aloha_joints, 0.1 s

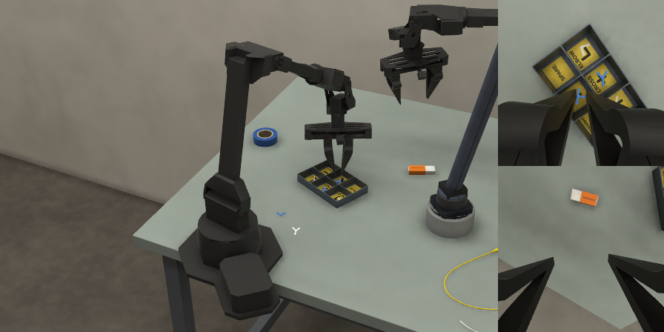R joints 64 27 64 -5 90 67, 288 -39 156, 6 -5 -100, 5 100 -5, 66. L joints 57 13 111 9 67 34, 220 171 42, -23 7 -97, 32 95 0, 12. Camera -1256 730 1120, 81 -19 -56, -27 -96 -5
[0.990, 0.232, 1.929, 0.165, 1.177, 0.585, 0.18, 1.117, 0.479, 1.119, -0.079, 1.563, 1.165, 1.00]

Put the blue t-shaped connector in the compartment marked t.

[0.997, 0.244, 1.922, 0.169, 1.168, 0.596, 0.17, 1.117, 0.479, 1.119, -0.079, 1.563, 1.165, 1.00]
